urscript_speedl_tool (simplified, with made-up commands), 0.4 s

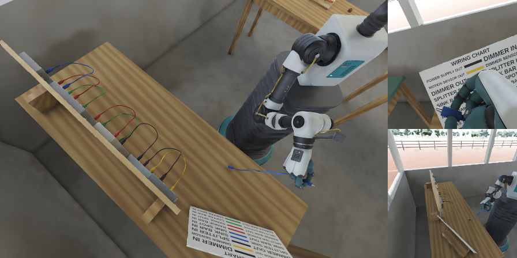R 474 635 68, 52 61 -59, -75 0 -66, 2, tips 18 34 106, 18 58 108, 7 45 63, -10 43 56, -22 41 51. Base. Camera 1009, 10 92 38, 99 -11 0

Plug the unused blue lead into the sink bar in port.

speedl(in_tool([0.131, -0.019, -0.098, -0.08, 0.20, 0.05]), a=5)
rq_move(255)
set_thumb([0.000, 0.000, 0.000])
set_index([0.000, 0.000, 0.000])
set_middle([0.000, 0.000, 0.000])
set_ring([0.000, 0.000, 0.000])
set_little([0.000, 0.000, 0.000])
set_base([0.000, 0.000, 0.000])
